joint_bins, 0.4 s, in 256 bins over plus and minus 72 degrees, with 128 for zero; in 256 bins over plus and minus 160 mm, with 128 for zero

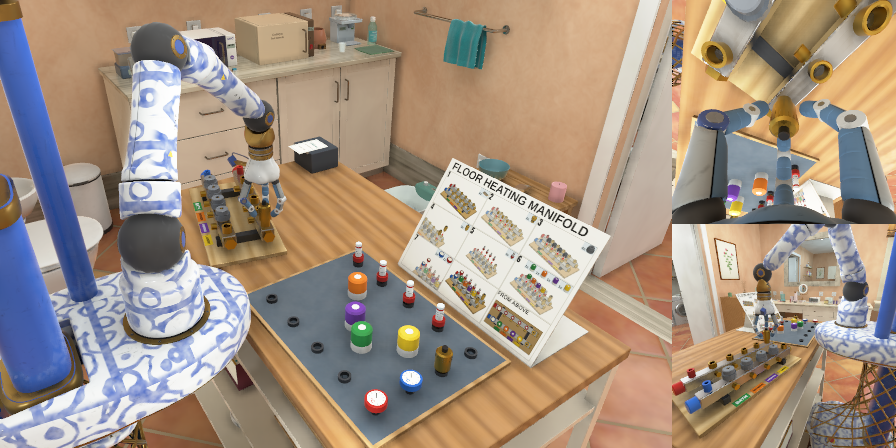R joints -62 30 -29 108 20 47 23, 400 277 118, -1 1 -100, 100 -2 -1, 41, tips 0 -29 146, 25 15 146, -25 14 146. Torso joints 593. Base. Camera -97 -818 801, 47 71 -52, 84 -54 1

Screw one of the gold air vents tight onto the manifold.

144 124 149 128 113 125 59 74 128 128 128 128 128 128 128 128 128 128 128 128 128
